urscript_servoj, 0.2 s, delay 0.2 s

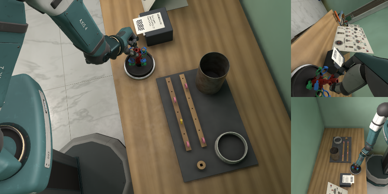R joints -42 46 127 -41 -34, 433 326 127, 41 -8 -91, 37 93 8, 6, tips 15 26 126, 21 52 125, 6 40 64. Torso joints 791. Base. Camera 418 -187 945, 1 36 -93, 97 -22 -8
servoj([-0.7305, 0.8085, 2.2235, -0.7217, -0.5926])
rq_move(240)
set_thumb([0.015, 0.026, 0.126])
set_index([0.021, 0.052, 0.125])
set_middle([0.006, 0.040, 0.064])
set_torso([0.791])
set_base([0.000, 0.000, 0.0000])

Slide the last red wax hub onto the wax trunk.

servoj([-0.7348, 0.8591, 2.2135, -0.7838, -0.6277])
rq_move(255)
set_thumb([0.016, 0.031, 0.125])
set_index([0.020, 0.047, 0.123])
set_middle([0.006, 0.041, 0.064])
set_base([0.000, 0.000, 0.0006])
